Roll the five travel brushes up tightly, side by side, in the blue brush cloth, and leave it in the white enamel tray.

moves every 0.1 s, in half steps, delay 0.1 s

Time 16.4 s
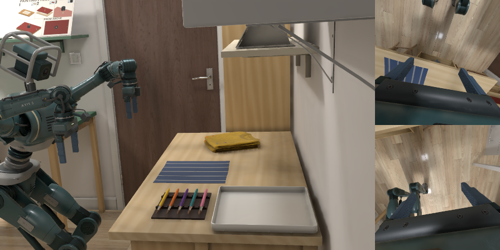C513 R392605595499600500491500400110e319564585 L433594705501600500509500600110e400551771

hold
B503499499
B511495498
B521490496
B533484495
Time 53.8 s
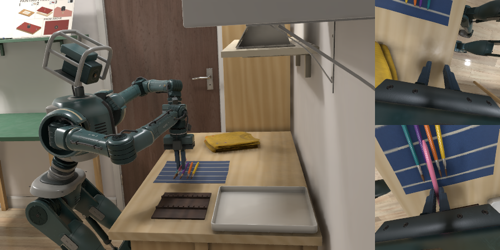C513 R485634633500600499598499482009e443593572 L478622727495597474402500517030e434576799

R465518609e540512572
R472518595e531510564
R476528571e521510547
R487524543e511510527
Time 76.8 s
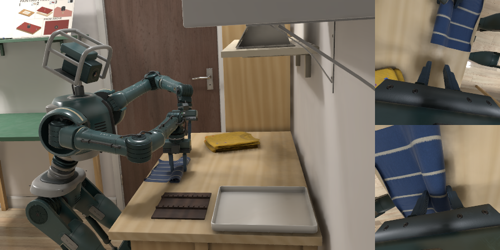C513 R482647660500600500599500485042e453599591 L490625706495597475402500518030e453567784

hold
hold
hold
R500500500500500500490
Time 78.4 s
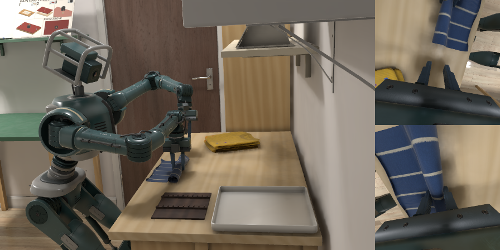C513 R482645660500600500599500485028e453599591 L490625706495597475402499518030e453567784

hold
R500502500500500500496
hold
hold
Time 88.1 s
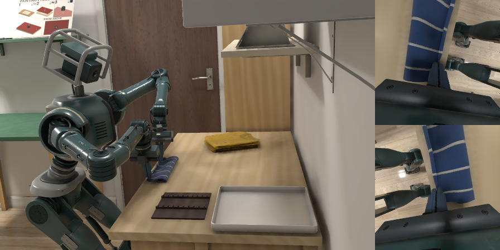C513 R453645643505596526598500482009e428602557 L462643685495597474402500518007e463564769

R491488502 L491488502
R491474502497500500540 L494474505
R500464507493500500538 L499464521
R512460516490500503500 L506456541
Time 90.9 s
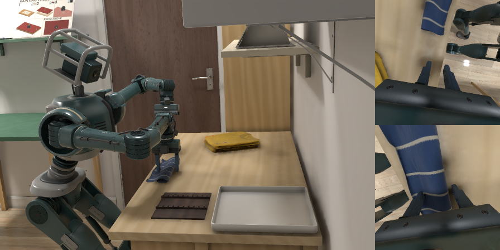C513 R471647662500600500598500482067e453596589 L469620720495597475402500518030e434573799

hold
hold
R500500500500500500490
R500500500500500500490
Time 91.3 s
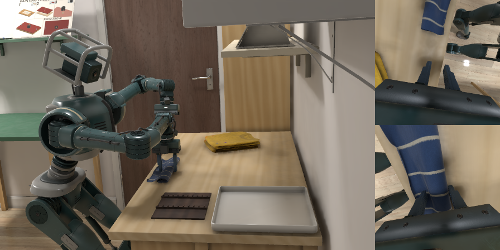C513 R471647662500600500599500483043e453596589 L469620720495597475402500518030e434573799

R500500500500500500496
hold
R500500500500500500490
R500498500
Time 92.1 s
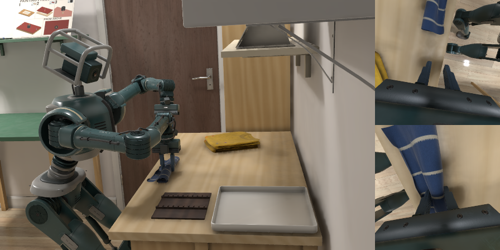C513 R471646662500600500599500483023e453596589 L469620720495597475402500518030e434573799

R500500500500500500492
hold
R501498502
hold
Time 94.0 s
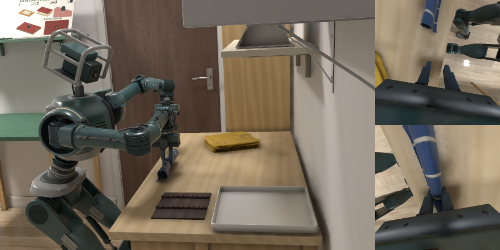C513 R471639662500600500599500483019e453593589 L469620720495597475402500518030e434573799

R510440460499500498500
R515442438499500496500e478462454
R524450416498500491500
R530458404499500486500
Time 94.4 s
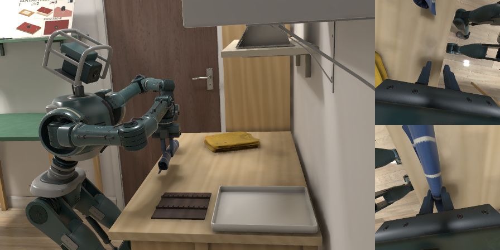C513 R474627652502600500599498483019e450586583 L469620720495597475402500518030e434574799

R532466397497500482500
R536474392495500481500
R539480392497500482500
R540484391497500482500
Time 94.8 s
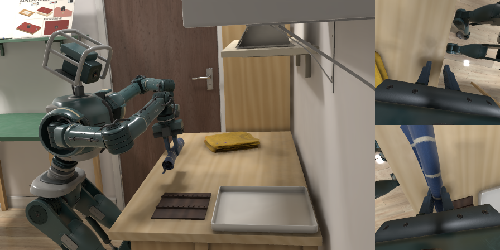C513 R481621630515599498598485483019e440583568 L469620720495597474402500518030e434574799

R542488393497500482500
R546490392495500481500e444498452
R549494392497502482500
R552496393497502482500
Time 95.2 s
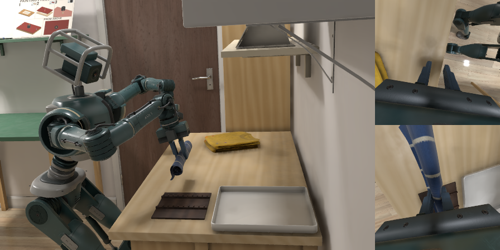C513 R490618608527596496595473484019e428584556 L469620720495597475402500518030e434574799

R554500396497500482500
R556498399495500481500
R562500403495500481500
R567502403495500481500
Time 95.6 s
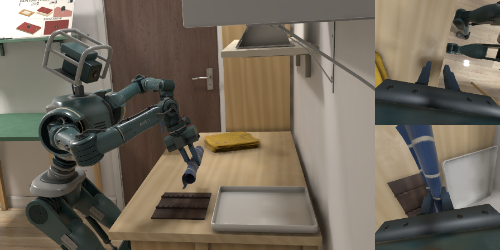C513 R501618586539592494591461484018e420586550 L469620720495597475402500518030e434573799

R574504409495500481500
R578506415497500482500
R583508427497500482500e520508510
R584508441497500480500e529504515
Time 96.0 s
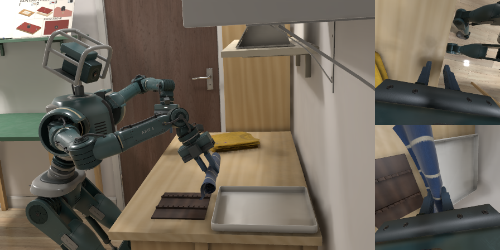C513 R517619567549587492585450486018e419588550 L469620720495597475402500517030e434573799

R578506461497500480500
R569506475497500482500
R543502490499500488500
R519500498
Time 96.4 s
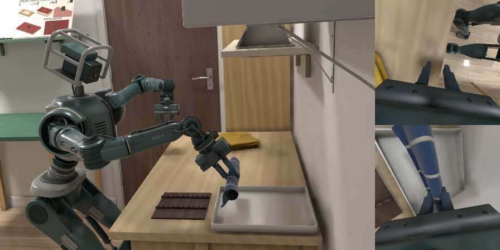C513 R532621559560579490578439487018e426590554 L469620720495597475402500518030e434573799

hold
R501500504
R501500504500500500506
hold
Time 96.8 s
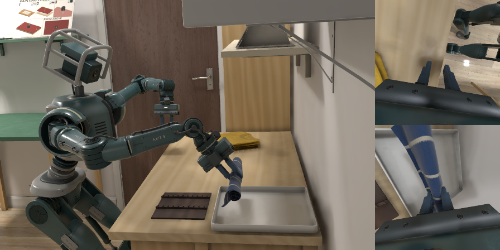C513 R533621559561579490578438487018e426590554 L469620720495597475402500518030e434573799

hold
hold
hold
hold
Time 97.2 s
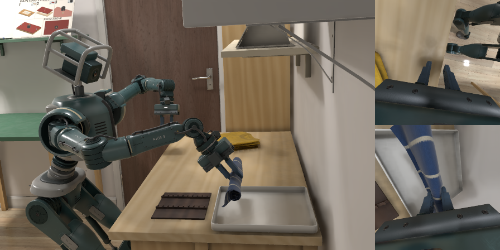C513 R533621559561579490578438487018e426590554 L469620720495597475402500518030e434573799

hold
hold
hold
hold
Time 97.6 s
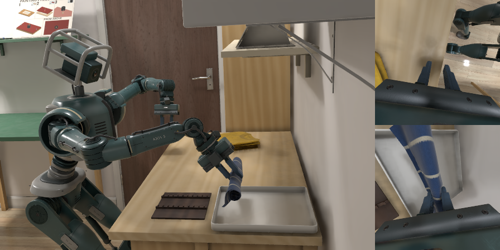C513 R533621559561579490578438487018e426590554 L469620720495597475402500518030e434573799

hold
R528506497498500494500
R558512494499500488500
R578524491497500487500
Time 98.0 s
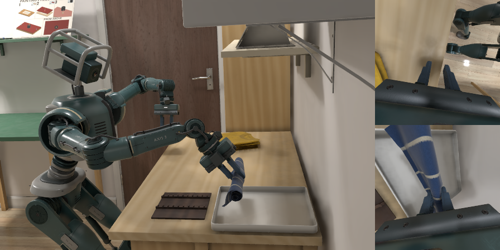C513 R536622559563577490576436488018e427591555 L469620720495597475402500518030e434573799

R582534488496502485500
R572546488497502487500
R553556490
R516558495
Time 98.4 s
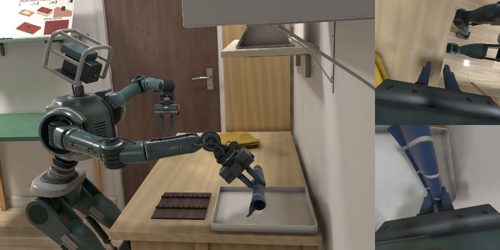C513 R553631557569571489570430488018e440596567 L469620720495597475402500517030e434573799

R482556503498500501500
R456544506e457516457
R446530508501500502500
R448516507
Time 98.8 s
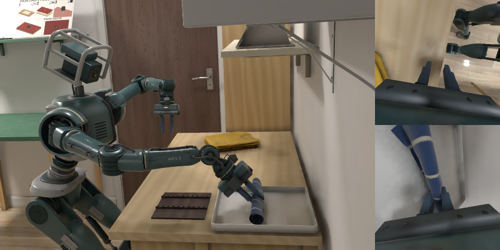C513 R548640557569571488570430488018e436599564 L469620720495597475402500518030e434573799

R458510507501498504500
R482506503502500516500
R506504498505500529514
R525494496505500534500
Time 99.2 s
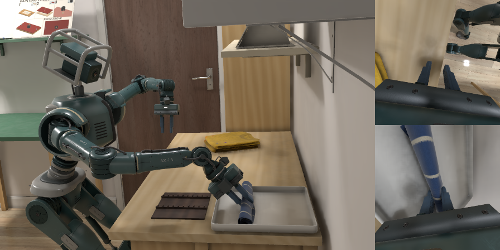C513 R541642558563576489575436487019e430600558 L469620720495597475402500517030e434573799

R528488497505500529522
R526480498503500518500
R522472499
R509462498
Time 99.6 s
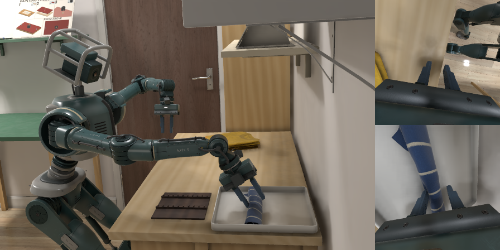C513 R547639558549587492585450486045e444594573 L469620720495597475402500517030e434573799

R494454499499500498515
R473444501
R452436506500500497526
R434434510e431478422 Le500500500
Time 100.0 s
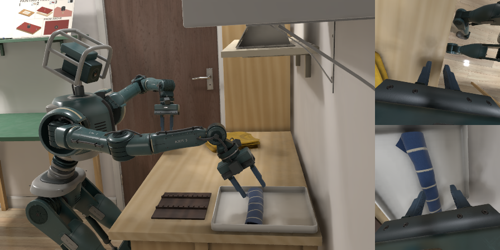C513 R544629558550586492585449486064e443590571 L469620720495597475402500518030e434573799

R424440513
R415446514
R415454514501500504500
R428462512
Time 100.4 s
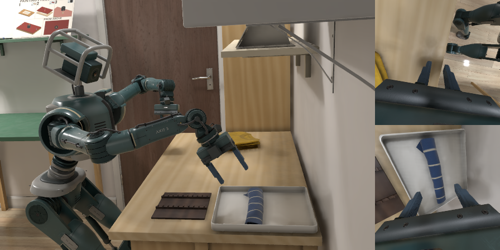C513 R528616561551586491585449486080e429586557 L469620720495597475402500518030e434573799

R452472509
R475486504
R491496502
R498500501
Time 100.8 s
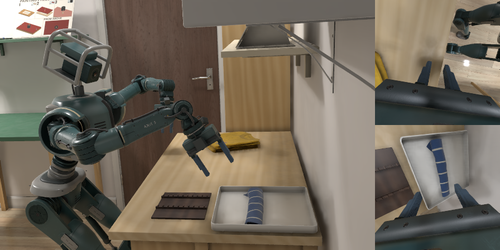C513 R519611562550586492585450486080e421585551 L469620720495597475402500518030e434573799

hold
hold
hold
hold
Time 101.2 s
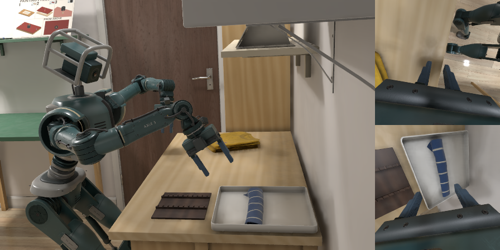C513 R519611562549587492585450486080e421585551 L469620720495597475402500518030e434573799

hold
hold
hold
hold
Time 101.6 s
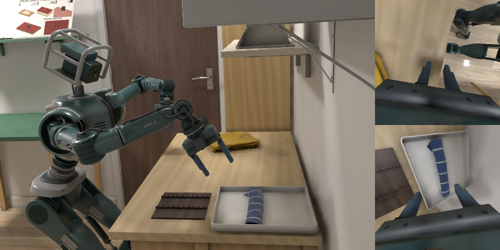C513 R519611562549587492585450486080e421585551 L469620720495597475402500518030e434573799

done
